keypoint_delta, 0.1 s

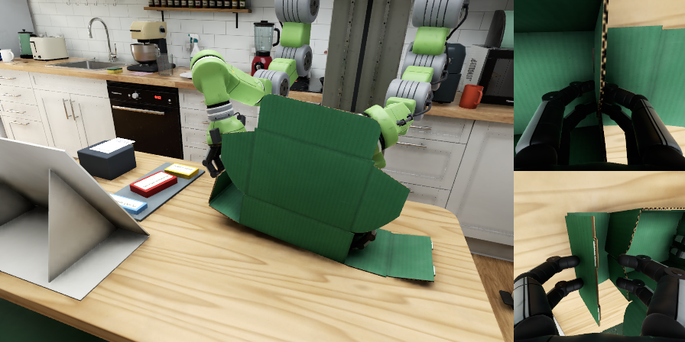R -36 353 690, 26 96 -12, 87 -28 -40, 48, tips 18 -33 131, 18 31 131, -18 31 131, -18 -31 130. L 219 433 562, 1 100 3, 89 0 -46, 0, tips 19 1 143, 18 -12 144, -18 -9 143, -18 5 143. Base. Camera 1309, 1 44 90, 100 -3 0

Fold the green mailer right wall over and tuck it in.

R528488486501500499493504503t500504499i500500500m500500501r500501500 L500512501502501501502501501t500487493i500514496m500512496r500487494 B500500500
